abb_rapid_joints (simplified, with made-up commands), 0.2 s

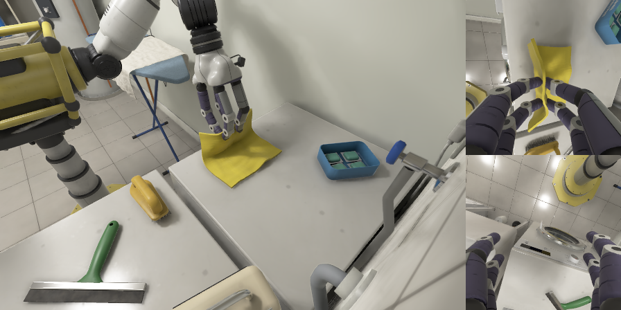R joints 111 33 -80 107 -67 104 140, 567 -163 965, 0 0 -100, -48 88 0, 202, tips 30 -117 235, 29 116 235, -29 116 235, -29 -116 235. L joints -9 134 11 108 -59 59 32, 674 592 944, 31 3 -95, 94 12 31, 0, tips 29 9 235, 29 -16 235, -29 -12 235, -29 12 235. Torso joints 401. Camera 1188 292 1396, -62 37 -69, 54 84 -4
T_ROB_R: MoveAbsJ [111.4,32.7,-80.4,107.5,-67.4,103.9,140.5], v10, fine, tool0;
T_ROB_R: g_MoveTo 201.7;
T_ROB_R: Set_thumb [29.5,-116.6,234.6];
T_ROB_R: Set_index [29.5,116.4,234.7];
T_ROB_R: Set_middle [-29.5,116.4,234.7];
T_ROB_R: Set_ring [-29.5,-116.4,234.7];
T_ROB_L: MoveAbsJ [-9.2,133.9,10.7,107.8,-58.6,59.1,31.9], v10, fine, tool0;
T_ROB_L: g_MoveTo 0.0;
T_ROB_L: Set_thumb [29.1,8.9,235.2];
T_ROB_L: Set_index [29.5,-15.6,235.2];
T_ROB_L: Set_middle [-29.5,-12.4,234.8];
T_ROB_L: Set_ring [-29.5,11.9,234.7];
Set_torso [400.9];

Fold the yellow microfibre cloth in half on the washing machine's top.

T_ROB_R: MoveAbsJ [111.3,32.9,-80.3,107.5,-67.4,103.8,140.4], v10, fine, tool0;
T_ROB_L: MoveAbsJ [-17.8,136.4,15.4,97.8,-52.5,65.2,26.1], v200, fine, tool0;
T_ROB_L: Set_thumb [29.2,-16.0,222.3];
T_ROB_L: Set_index [29.5,21.3,217.2];
T_ROB_L: Set_middle [-29.5,22.5,216.9];
T_ROB_L: Set_ring [-29.5,-22.0,216.7];
